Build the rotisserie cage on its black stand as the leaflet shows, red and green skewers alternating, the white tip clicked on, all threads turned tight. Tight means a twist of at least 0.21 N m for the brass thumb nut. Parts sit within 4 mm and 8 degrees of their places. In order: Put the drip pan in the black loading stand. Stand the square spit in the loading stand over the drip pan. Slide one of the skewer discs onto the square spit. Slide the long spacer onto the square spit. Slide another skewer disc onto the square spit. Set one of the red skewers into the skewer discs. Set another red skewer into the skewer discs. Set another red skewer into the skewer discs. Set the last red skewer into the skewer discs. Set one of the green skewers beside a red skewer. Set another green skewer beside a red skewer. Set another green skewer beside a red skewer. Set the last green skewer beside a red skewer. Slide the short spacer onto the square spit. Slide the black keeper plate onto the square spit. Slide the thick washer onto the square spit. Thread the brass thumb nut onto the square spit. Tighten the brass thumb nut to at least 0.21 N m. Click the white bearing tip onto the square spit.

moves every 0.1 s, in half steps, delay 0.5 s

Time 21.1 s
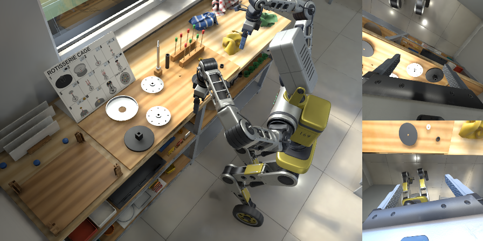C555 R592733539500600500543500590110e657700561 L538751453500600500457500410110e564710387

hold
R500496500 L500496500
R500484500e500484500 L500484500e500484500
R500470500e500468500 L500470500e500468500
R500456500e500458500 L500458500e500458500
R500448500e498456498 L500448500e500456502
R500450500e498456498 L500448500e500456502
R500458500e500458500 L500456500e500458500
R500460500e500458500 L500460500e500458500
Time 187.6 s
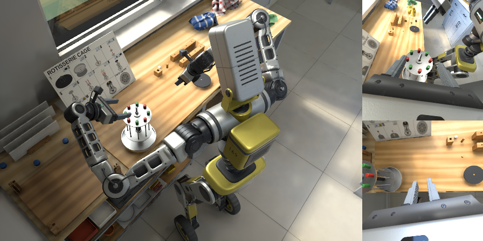C555 R512753485457587525549499587024e590687515 L456740433564553556567499426080e461740349

L461486459496468501500e525504474
L465486460496470501500e522498477
L468486464496474503500e520496480
L476488470498478502500e515494485
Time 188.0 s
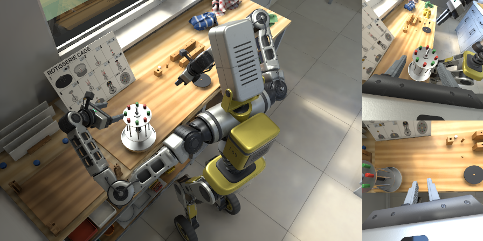C555 R512753485457587525549500587024e590687515 L448738427549554569582499443080e465743344

L483492477498484502500e514496487
L491494486498492502500
hold
hold
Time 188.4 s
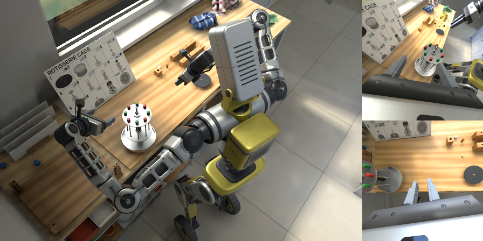C555 R512753485456587525549500587024e590687515 L438735417529556578594499466080e471743338

L500500500500500500500
hold
R500500502500500500517 L500502500
R511506516500506500500 L500514500
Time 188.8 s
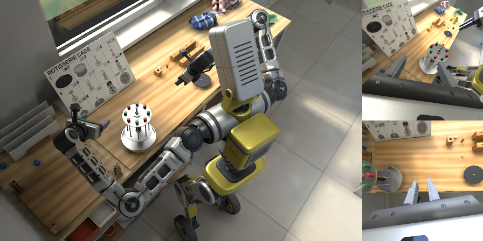C555 R512753485456586525549500587024e590687515 L435733413520557579597500476080e473743336

R526516536502514502500 L500530500e506522501
R542526559502522502500 L500554500e513542502
R556534576502530502500 L500576500e522546498
R564538585504534501500 L500582500e527536492
R564538585504534501500 L500576500e525524491
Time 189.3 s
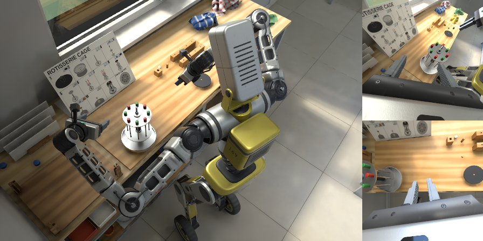C555 R512753485457586525549499587032e591687515 L435733413520557579597500476080e473743336

R564538585504534501500 L500560500
R565538587504534501500 L500538500
R565538587504534501500 L500518500
R566538585504532501500
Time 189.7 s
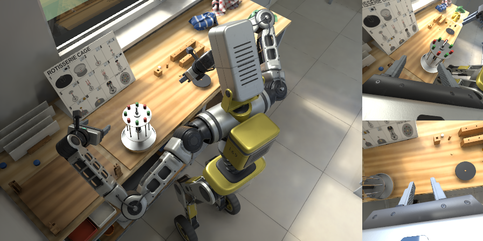C555 R522759499461585535565499576041e602690520 L435747413520557580597500476080e478752336

R566536583504532501500e555528507
R566536585502534502500e552536506
R564536585504534501500e555552509
R564538585504534501500e553558508
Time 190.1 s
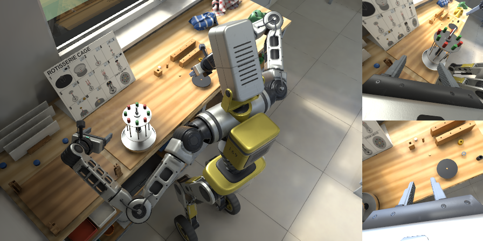C555 R536768518470584546582498557041e614697524 L435758413520557580597500476080e481754335

R564538583504534501500e550556504
R566536583505534503500
R566536583504534501500e538544496
R566538583504534501500
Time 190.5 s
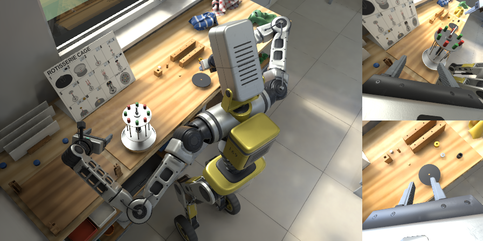C555 R549775534480583553592498538041e624703525 L435758413520557580597500476080e481754335

R565538581504532501500
R560536576504530501500
R541536553502522502500
R522536526502512502500
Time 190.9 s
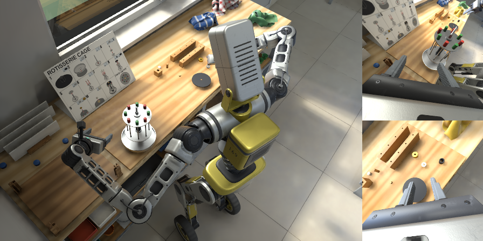C555 R565784555495581559600499510041e636717526 L435758413520557579597500476080e481754335

R506524509
R500508500
R500500498
hold
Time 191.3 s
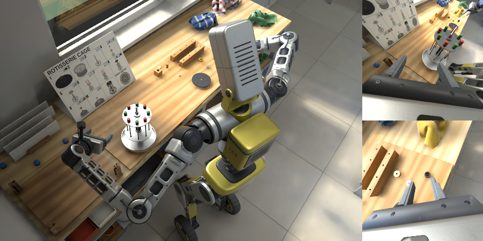C555 R577791571508579561599499489041e639721526 L435758413520557579597500476080e481754335

R500500500
R501514506
R502532512
R504550520
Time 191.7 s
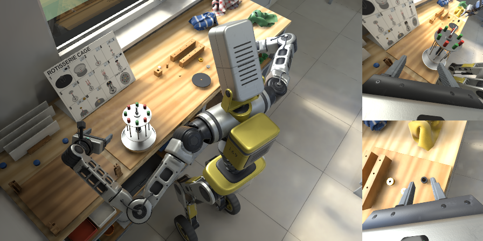C555 R580797574510579561599500483041e638723526 L435758413520557579597500476080e481754335

R503560524
R502552520
R503538514
R502528510
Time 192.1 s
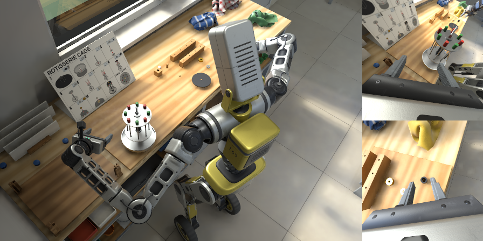C555 R580799575510579561599500483041e638724526 L435758413520557579597500476080e481754335

R502522510
R501514506
hold
hold
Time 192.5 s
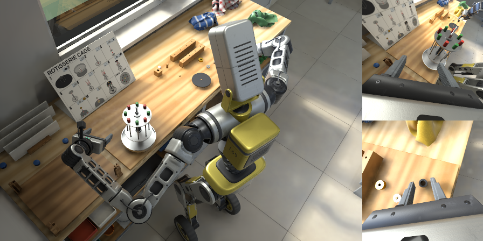C555 R581811580510579561599500483041e634729528 L435758413520557579597500476080e481754335

R500500498498500500460
hold
R500500500500500500500
hold
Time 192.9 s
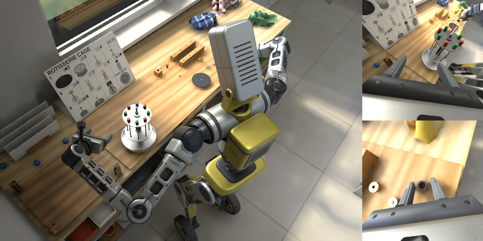C555 R581814581510579561599500483041e633731528 L435758413520557579597500476080e481754335

R500500500
hold
hold
R498476498
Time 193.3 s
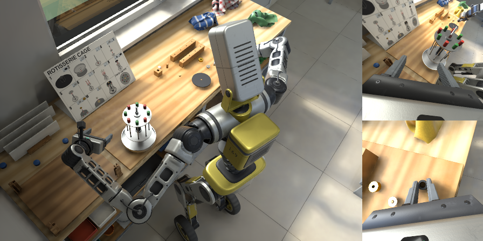C555 R581814581510579561599500483022e633730528 L435758413520557579597500476080e481754335

R493452493500496500500e511474496
R471444469500486500500
R450452443500474500500
R434458428500466500500
R429460423500464500500
R427462421500464500500
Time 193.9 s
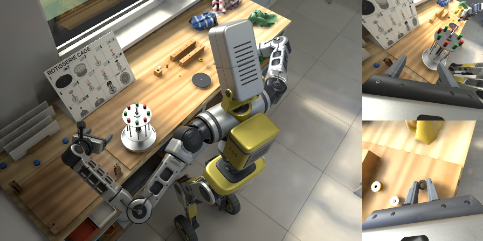C555 R581809580509579561599500485022e634728528 L435758413520557579597500476080e481754335

R426462419500464500500e473478506
R428462419500464500500e471474506
R428464419500464500500e467476507
R428462419500462500500
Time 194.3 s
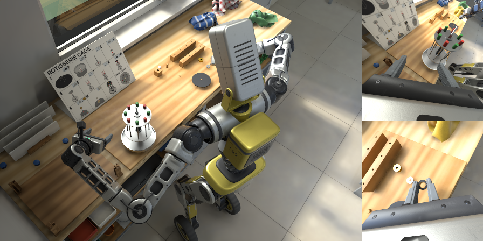C555 R570800568497579561600500504022e635725527 L435758413520557579597500476080e481754335

R428462419500462500500
R428462419498464500500
R428462417498464500500
R428464417500464500500e438470498
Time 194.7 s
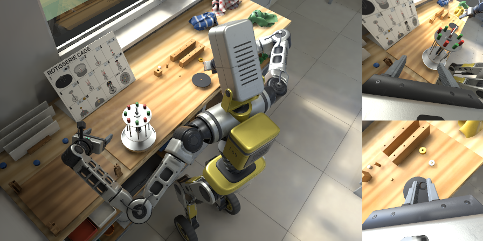C555 R552791548479579558594500534022e629719529 L435758413520557579597500476080e481754335

R428462417500464500500
R430462416500462500500
R430462416500462500500
R430462416498464500500
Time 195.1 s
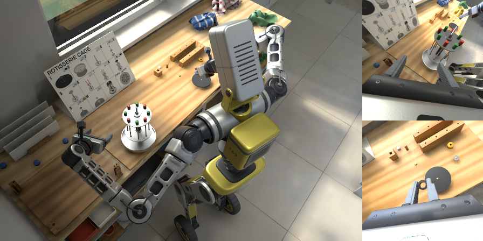C555 R538783532465579551583500556022e621716530 L435758413520557579597500476080e481754335

R430462416498464500500
R432462416500462500500e440472477
R432462416500464500500e438474474
R432462414500464502500e440480473
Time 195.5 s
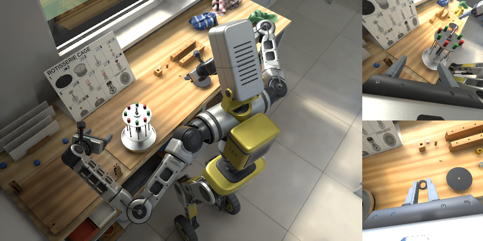C555 R523775514453579540564499577022e608709529 L435758413520557579597500476080e481754335

R432462416498462502500e443482471
R432462416498462500500e445486470
R432460416500464500500
R434462413500464502500
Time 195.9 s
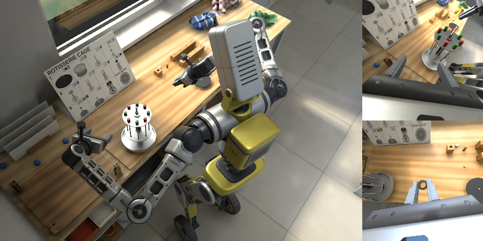C555 R506766493444579523538499593022e591702523 L435758413520557579597500476080e481754335

R434462413500464502500
R434462415500464500500
R436462415498462500500
R438462417498464500500
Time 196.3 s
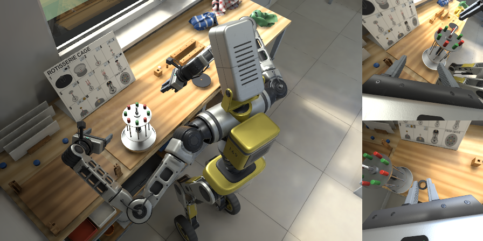C555 R493759476440579508514500599022e581700518 L435758413520557579597500476080e481754335

R442468424500468502500
R459488447500476502500
R478506472500486502500
R492510491
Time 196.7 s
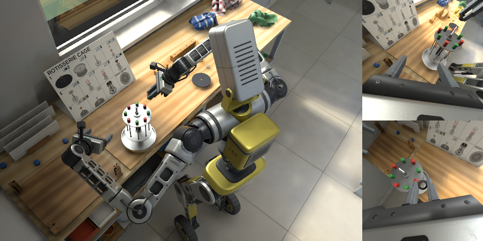C555 R478750458440579492486500599022e568699510 L435758413520557579597500476080e481754335

R498504498
hold
hold
R500510502
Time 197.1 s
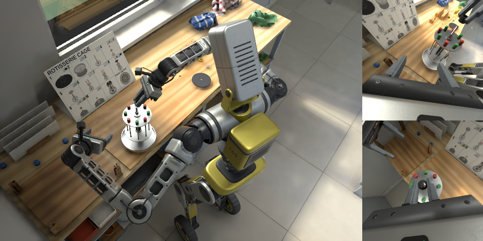C555 R467746443443579478465500594022e555704500 L435758413520557579597500476080e481754335

R501520504
R500528502
R500532502
R500534500
R500532500
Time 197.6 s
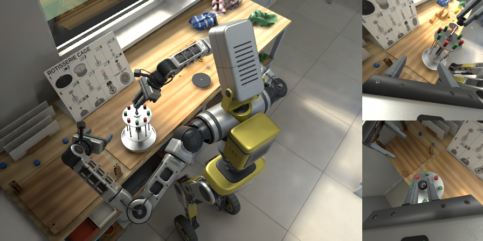C555 R467747443442579478465500594022e555704499 L435758413520557579597500476080e481754335

R500526500
R500522500
R500522500
R502522500
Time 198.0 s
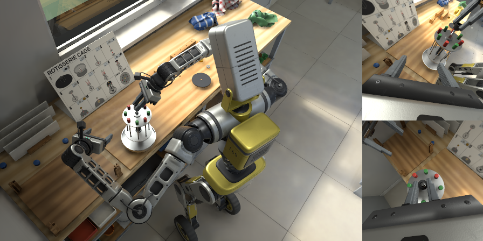C555 R467752443442579479465500594022e555706500 L435758413520557579597500476080e481754335

R502514500
hold
hold
R500498500500500500512
